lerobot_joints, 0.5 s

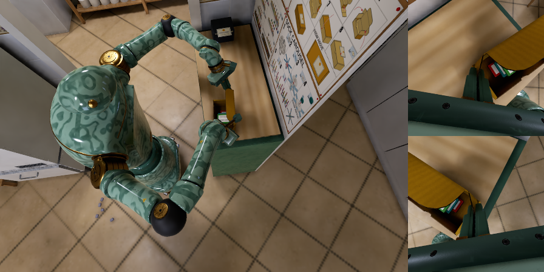R joints 135 37 -118 110 -102 57 20, 567 -102 124, 41 31 -86, 62 -78 2, 1. L joints 103 40 -79 101 -119 83 -15, 591 103 124, 34 -40 -85, -79 -61 -3, 1. Torso joints 224. Base. Camera 469 -402 911, -2 35 -93, 99 -12 -7
{"right_j1.pos": 134.7, "right_j2.pos": 36.6, "right_j3.pos": -118.1, "right_j4.pos": 110.1, "right_j5.pos": -102.3, "right_j6.pos": 56.5, "right_j7.pos": 19.5, "right_grip.pos": 1, "left_j1.pos": 103.1, "left_j2.pos": 39.9, "left_j3.pos": -78.7, "left_j4.pos": 101.2, "left_j5.pos": -118.6, "left_j6.pos": 83.4, "left_j7.pos": -14.9, "left_grip.pos": 1, "t1.pos": 223.9, "forward.pos": 0.0, "left.pos": 0.0, "turn_left.pos": 0.0}

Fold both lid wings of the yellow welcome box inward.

{"right_j1.pos": 138.1, "right_j2.pos": 21.4, "right_j3.pos": -121.3, "right_j4.pos": 116.4, "right_j5.pos": -130.3, "right_j6.pos": 75.0, "right_j7.pos": 78.9, "right_grip.pos": 3, "left_j1.pos": 107.7, "left_j2.pos": 32.5, "left_j3.pos": -88.0, "left_j4.pos": 117.1, "left_j5.pos": -155.3, "left_j6.pos": 101.4, "left_j7.pos": 46.6, "left_grip.pos": 3, "t1.pos": 224.9, "forward.pos": 0.0, "left.pos": 0.0, "turn_left.pos": 0.0}
